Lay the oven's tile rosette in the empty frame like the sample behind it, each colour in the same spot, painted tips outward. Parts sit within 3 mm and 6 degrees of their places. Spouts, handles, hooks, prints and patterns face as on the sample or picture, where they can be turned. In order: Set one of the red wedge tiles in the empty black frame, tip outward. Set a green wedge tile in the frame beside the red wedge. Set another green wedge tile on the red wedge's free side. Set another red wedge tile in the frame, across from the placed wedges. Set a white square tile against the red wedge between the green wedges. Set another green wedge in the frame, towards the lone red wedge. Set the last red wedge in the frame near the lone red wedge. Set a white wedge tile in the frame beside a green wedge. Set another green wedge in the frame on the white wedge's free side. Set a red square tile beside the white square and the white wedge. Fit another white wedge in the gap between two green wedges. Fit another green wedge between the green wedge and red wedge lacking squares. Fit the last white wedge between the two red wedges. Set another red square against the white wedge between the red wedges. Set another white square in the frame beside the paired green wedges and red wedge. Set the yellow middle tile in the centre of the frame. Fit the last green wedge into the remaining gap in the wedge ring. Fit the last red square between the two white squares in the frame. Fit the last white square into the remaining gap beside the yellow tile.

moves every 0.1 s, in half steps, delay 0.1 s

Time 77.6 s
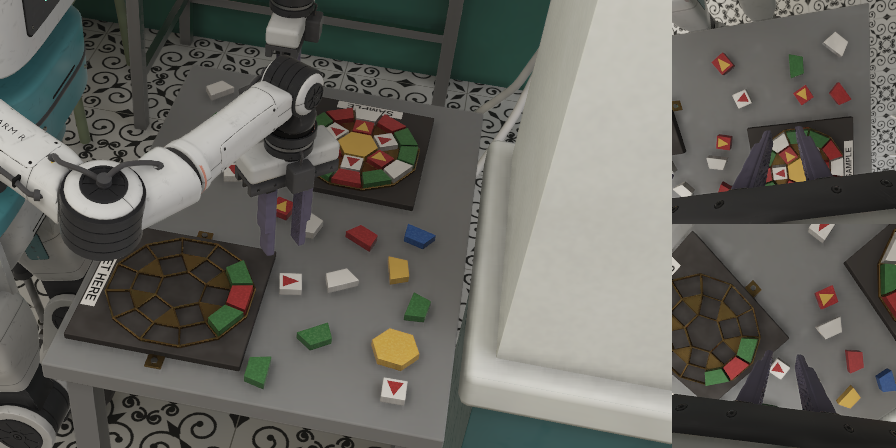C542 R506747518499600500582501557037e458681466 L498737582500600500517500599037e476654652

R600514561500464498500
R584520551500470496500
R562524535500480496500
R541524521500488496500
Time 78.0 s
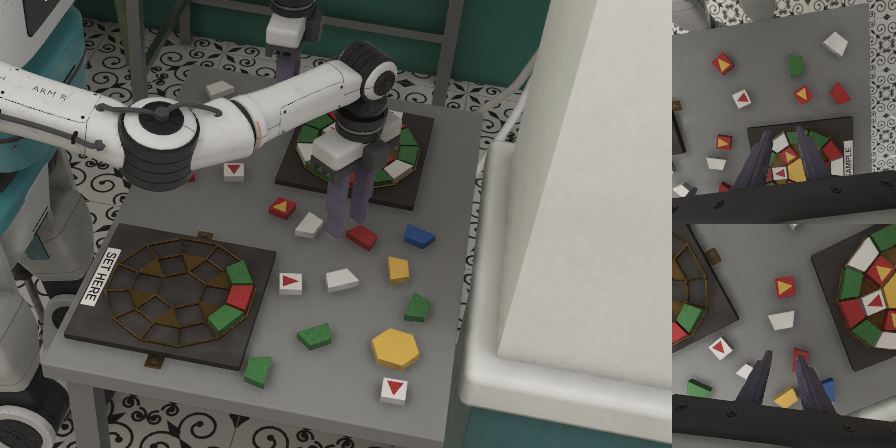C542 R525750531499600500566501575037e465680490 L498737582500600500517500599037e476654652

R519516510500494496500
R506506501
hold
hold
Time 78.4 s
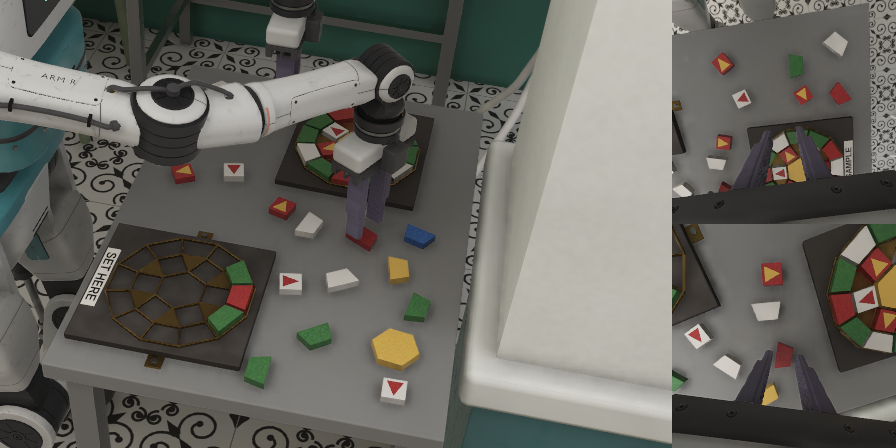C542 R529753533500600500563500577037e465680494 L498737582500600500517500599037e476654652

R502514500
R502526500
R500524500
R500516500500500500483
